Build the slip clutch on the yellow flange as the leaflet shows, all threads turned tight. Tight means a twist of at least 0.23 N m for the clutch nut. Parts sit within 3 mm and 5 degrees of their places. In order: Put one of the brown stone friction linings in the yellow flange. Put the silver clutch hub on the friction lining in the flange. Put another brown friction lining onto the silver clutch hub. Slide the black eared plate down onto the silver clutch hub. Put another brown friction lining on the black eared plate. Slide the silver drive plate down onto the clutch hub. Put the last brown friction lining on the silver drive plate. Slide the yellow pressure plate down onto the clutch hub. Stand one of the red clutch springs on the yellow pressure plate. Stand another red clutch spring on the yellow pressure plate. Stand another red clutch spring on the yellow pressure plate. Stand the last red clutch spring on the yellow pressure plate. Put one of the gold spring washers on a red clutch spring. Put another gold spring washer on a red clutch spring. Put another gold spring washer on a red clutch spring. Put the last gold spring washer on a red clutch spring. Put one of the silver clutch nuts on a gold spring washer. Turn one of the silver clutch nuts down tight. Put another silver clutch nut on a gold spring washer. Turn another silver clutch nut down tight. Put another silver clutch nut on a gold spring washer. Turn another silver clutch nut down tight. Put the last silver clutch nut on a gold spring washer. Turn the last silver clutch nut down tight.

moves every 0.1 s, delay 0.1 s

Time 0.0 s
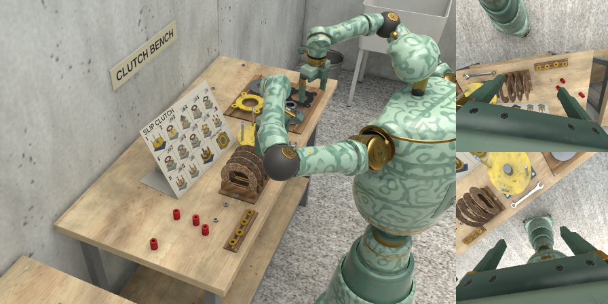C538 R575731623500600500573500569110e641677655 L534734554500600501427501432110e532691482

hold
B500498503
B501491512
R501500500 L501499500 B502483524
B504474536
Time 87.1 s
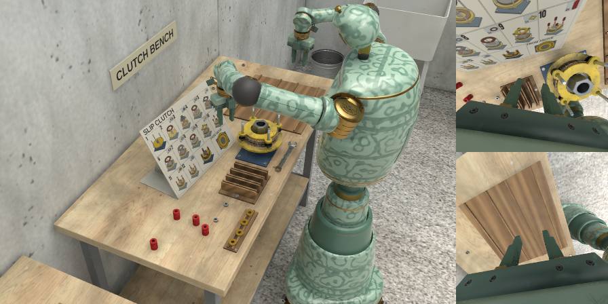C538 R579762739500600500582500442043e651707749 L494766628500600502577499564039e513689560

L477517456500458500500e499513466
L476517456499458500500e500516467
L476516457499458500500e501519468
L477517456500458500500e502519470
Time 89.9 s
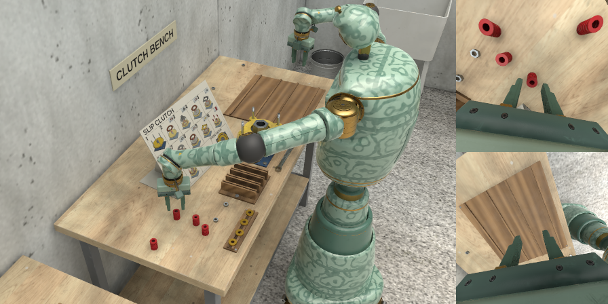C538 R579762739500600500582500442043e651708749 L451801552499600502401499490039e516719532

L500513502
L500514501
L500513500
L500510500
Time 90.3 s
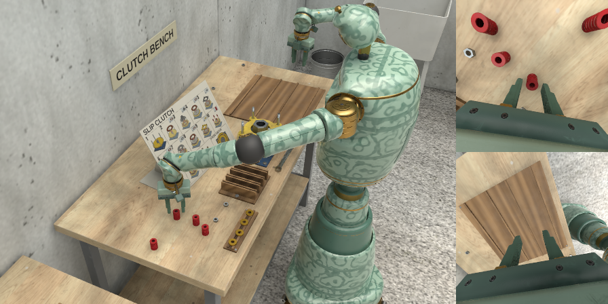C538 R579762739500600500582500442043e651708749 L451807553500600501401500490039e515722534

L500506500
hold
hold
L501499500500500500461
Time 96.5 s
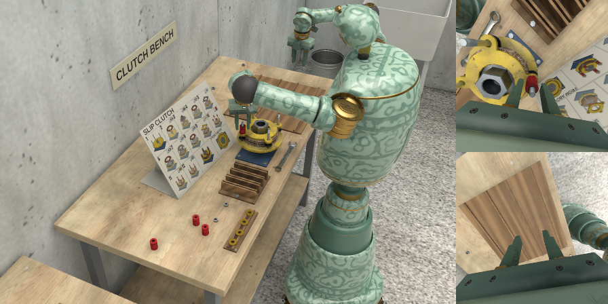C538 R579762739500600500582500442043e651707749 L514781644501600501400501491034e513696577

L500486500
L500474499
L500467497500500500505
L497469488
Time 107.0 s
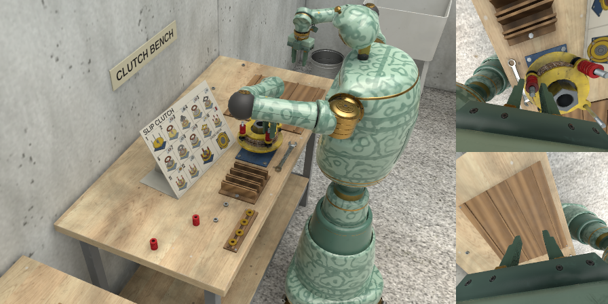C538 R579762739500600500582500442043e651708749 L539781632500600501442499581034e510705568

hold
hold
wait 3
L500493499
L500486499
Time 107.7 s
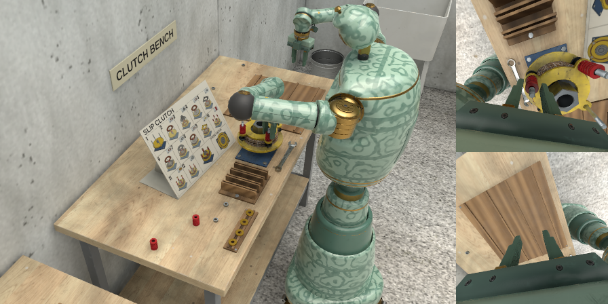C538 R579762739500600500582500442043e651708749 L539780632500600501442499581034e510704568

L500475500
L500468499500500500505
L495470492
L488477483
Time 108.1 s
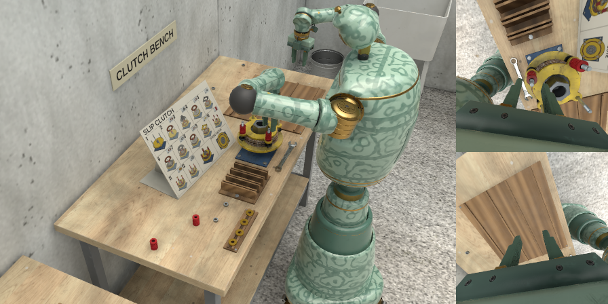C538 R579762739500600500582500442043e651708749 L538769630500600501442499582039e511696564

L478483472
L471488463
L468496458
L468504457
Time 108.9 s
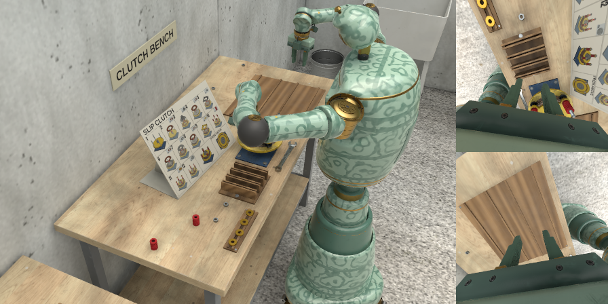C538 R579762739500600500582500442043e651708749 L513770599500600502442499582039e519704526

L468519459
L469519459
L469518459
L468518459499499501500
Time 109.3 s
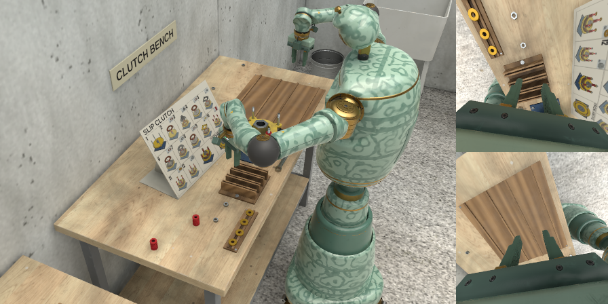C538 R579762739500600500582500442043e651708749 L499778582500600502442499582039e526711514

L468519459e512505485
L468519459
L469518459
L469518459
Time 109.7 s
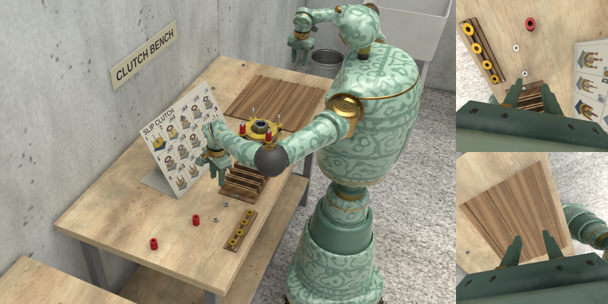C538 R579762739500600500582500442043e651708749 L485786565500600501441499581039e530713509

L468518459
L469518461
L474519467
L481521476
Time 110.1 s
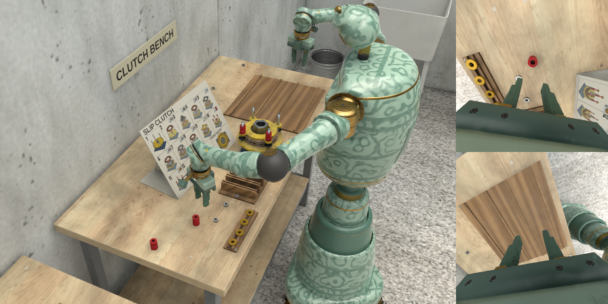C538 R579762739500600500582500442043e651708749 L472794548500600502441499581039e530717509

L489519487
L495515495
L499508500
hold
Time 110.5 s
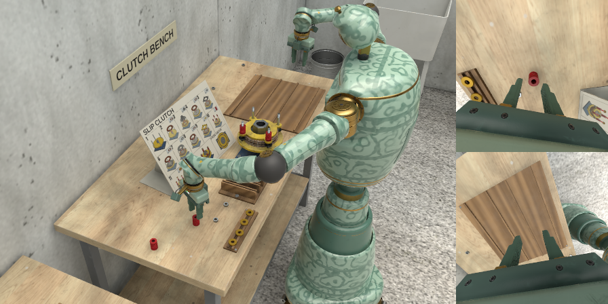C538 R579762739500600500582500442043e651708749 L469801544499600501441498581039e529719511

L501499501500500500500
hold
hold
L500500500
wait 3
L500504501
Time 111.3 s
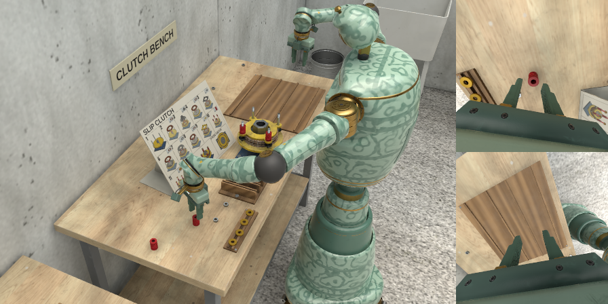C538 R579762739500600500582500442043e651708749 L469801545499600501441498581039e529719511

L499509502
L499513501
L499514500
L500514501
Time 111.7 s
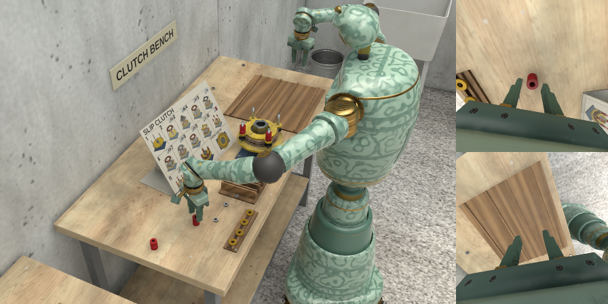C538 R579762739500600500582500442043e651708749 L469806545499600501441498581039e527721513

L500511500
L501506500
hold
hold
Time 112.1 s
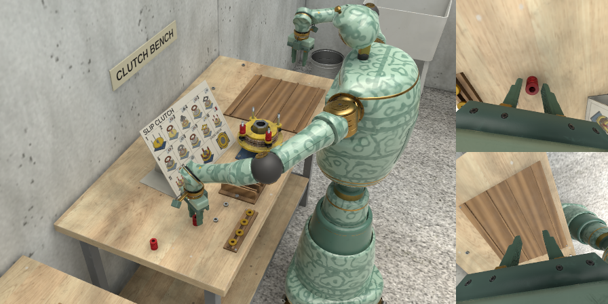C538 R579762739500600500582500442043e651708749 L469809545499600501441498581039e527723514

hold
L500499499500500500461
hold
hold
hold
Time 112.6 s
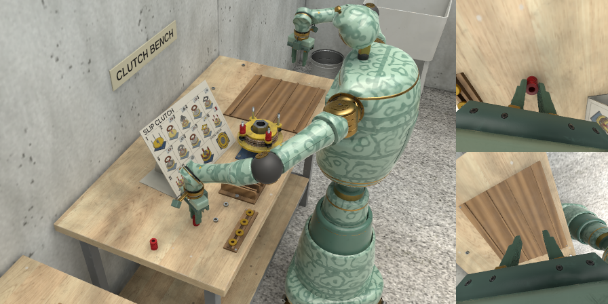C538 R579762739500600500582500442043e651708749 L469809545499600501441498581022e527722513

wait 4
L500494500
L501486501e502492497
L502474503e504487494
L505465506
L512463516
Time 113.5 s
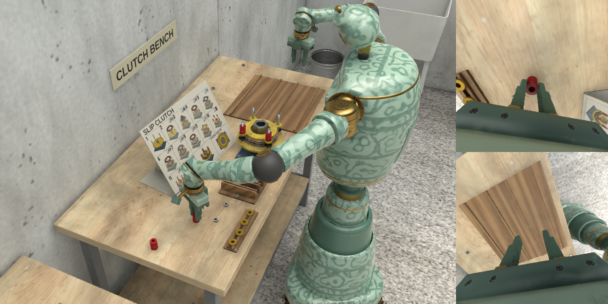C538 R579762739500600500582500442043e651707749 L469801546499600501441498581022e529718511

L519464526
L525471534
L528478540
L529482542
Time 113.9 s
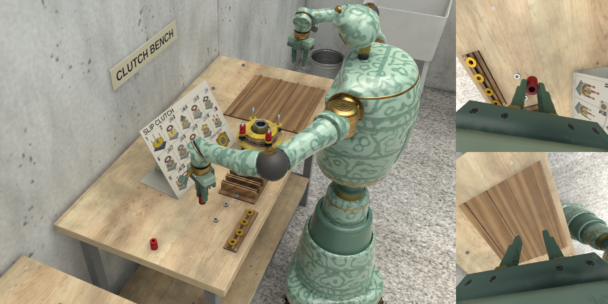C538 R579762739500600500582500442043e651707749 L478788557499600501441498581022e530714509

L530482542e492491509
L531482542e490489512
L530482542
L530482542
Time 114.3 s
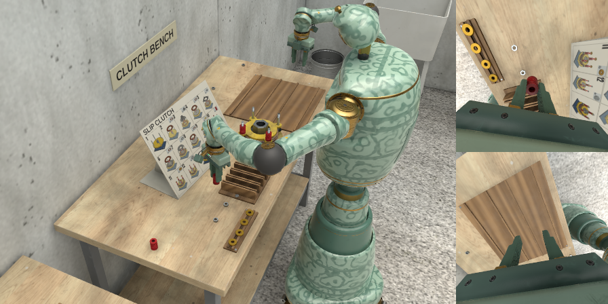C538 R579762739500600500582500442043e651707749 L491780575499600501441499581022e526710514

L530482541
L530482541
L529482541
L530482541
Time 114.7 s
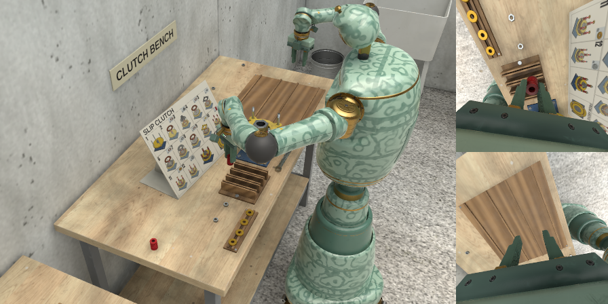C538 R579762739500600500582500442043e651707749 L503773592499600500441499581022e520706524

L530482541e486481535
L529483541e487480539
L530484542e489480540
L530487542
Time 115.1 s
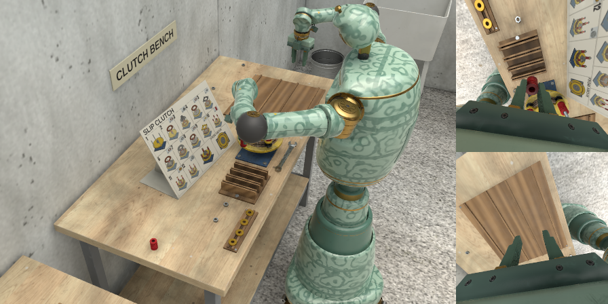C538 R579762739500600500582500442043e651708749 L516766609500600500442500581022e514698540

L531490543
L531494543
L532498543501501499500
L531500544
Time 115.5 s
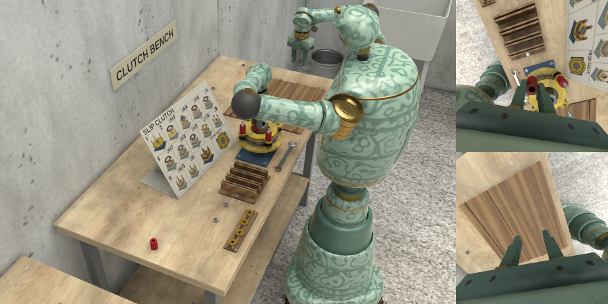C538 R579762739500600500582500442043e651708749 L530762627500600500442500581022e513692561

L530502543
L531502543
L530502542
L527501537
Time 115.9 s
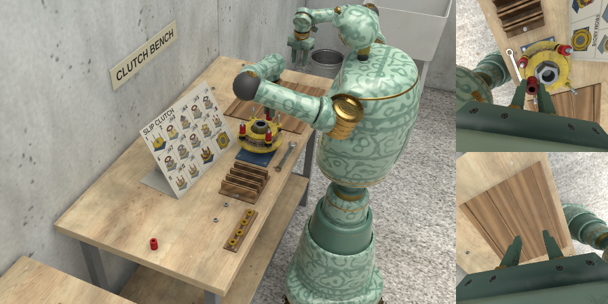C538 R579762739500600500582500442043e651708749 L543763645501600500442501582022e516691583

L522501531
L513503520
L506505510
L502504503
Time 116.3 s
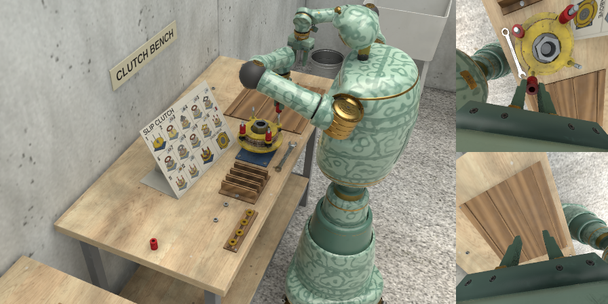C538 R579762739500600500582500442043e651708749 L551764657501600500442501582022e520692594

hold
hold
hold
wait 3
L500503499
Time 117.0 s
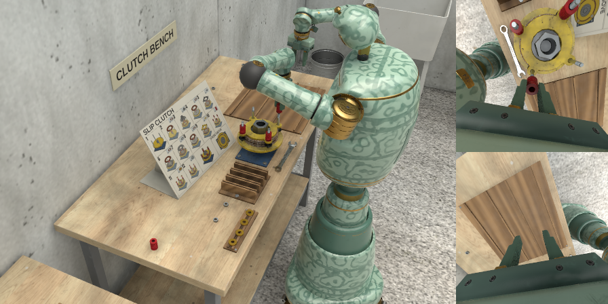C538 R579762739500600500582500442043e651708749 L551765657501600501442500582022e519692594

L500506499
L500507499
L501508500
L501513500
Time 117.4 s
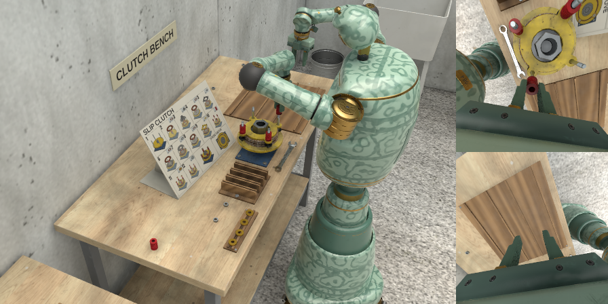C538 R579762739500600500582500442043e651708749 L551768657501600501442500582022e519694594

L500519500
L500523499
L500525499
L501520500
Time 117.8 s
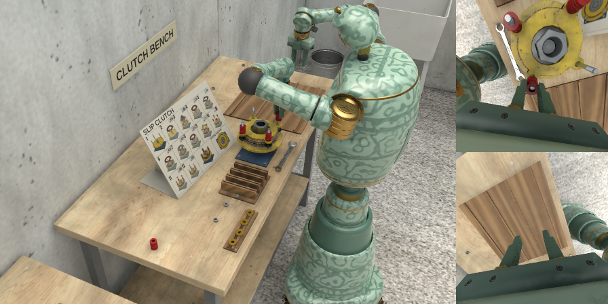C538 R579762739500600500582500442043e651708749 L551778657501600500442500582022e518701596

L501512500500500501512
L500505499
hold
hold
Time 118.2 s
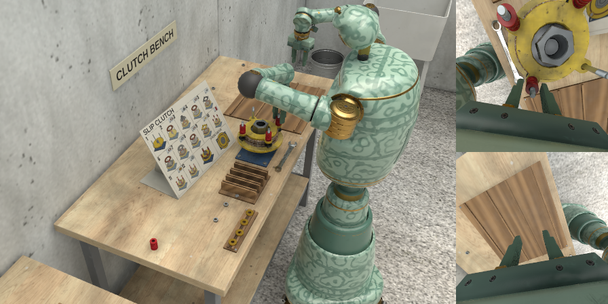C538 R579762739500600500582500442043e651708749 L551781657500600500442500582034e518703596

hold
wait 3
L500493500
L500486500
L501475500
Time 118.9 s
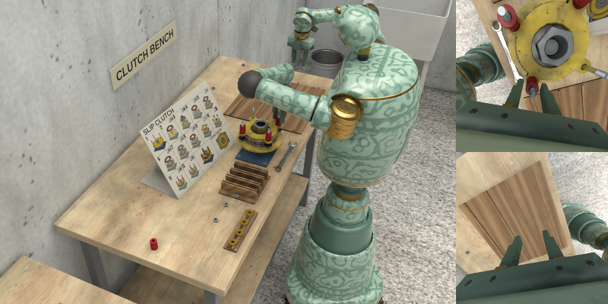C538 R579762739500600500582500442043e651708749 L551779657501600500442500581034e518701596

L500469498500500500505
L494472492
L487482483499500501500
L478488472498500503500
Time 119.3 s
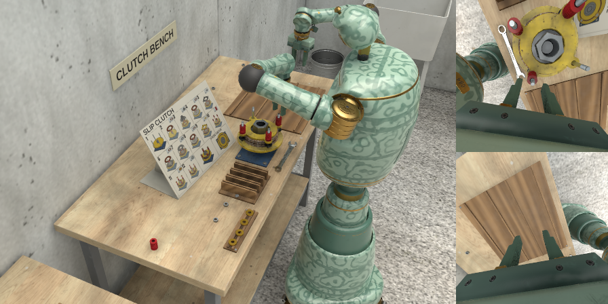C538 R579762739500600500582500442043e651708749 L549768655500600501442500582039e518694591

L471492463497500503500
L467494458497500503500
L465495456497500504500
L465495455496500504500
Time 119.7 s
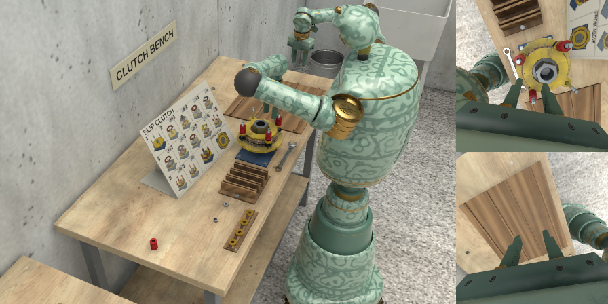C538 R579762739500600500582500442043e651708749 L537765639496600498442499582039e514691573

L465495455496500504500
L465496455497500504500
L465499455497500504500
L464503455496500504500
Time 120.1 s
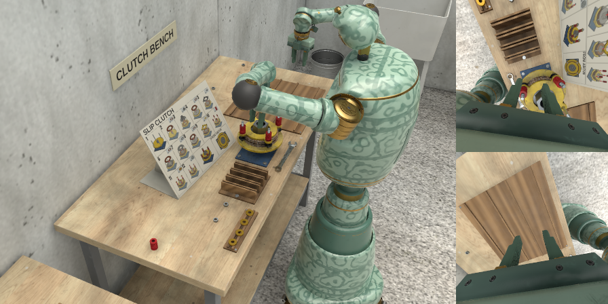C538 R579762739500600500582500442043e651708749 L522763621490599494442499582039e513691553

L464508456496500505500
L465512456496499505500
L466514456497499504500
L465515456497500504500
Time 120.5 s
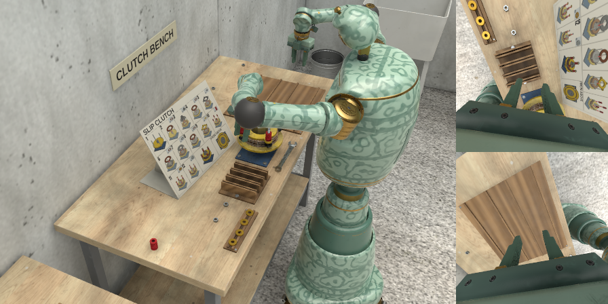C538 R579762739500600500582500442043e651708749 L507767603484598489442499581039e516697536

L465516456496500504500
L466515457496500505500
L466515456497500505500
L466515456497500505500e514513476
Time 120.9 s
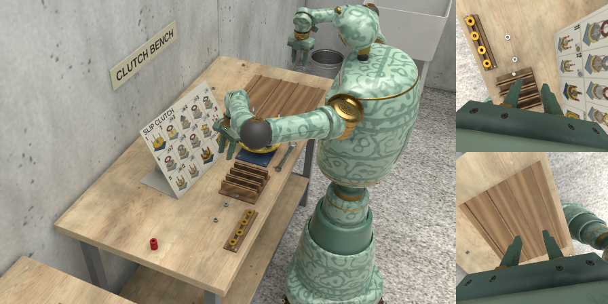C538 R579762739500600500582500442043e651708749 L492773585478596485442499581039e521704522

L466515457497500504500
L465515457497500504500
L465515456497500504500
L466514457497500505500
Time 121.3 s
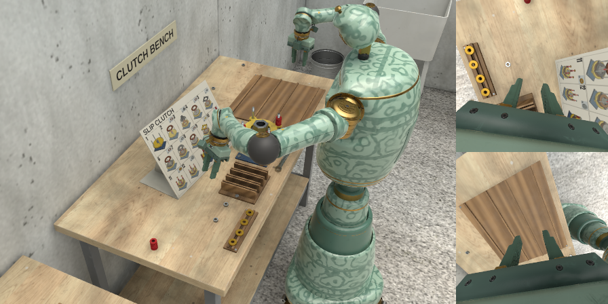C538 R579762739500600500582500442043e651708749 L477780566473595482442499581039e526709514

L466514457497500505500
L466514457497500505500
L466514457497500505500
L466514457497500505500e501505499
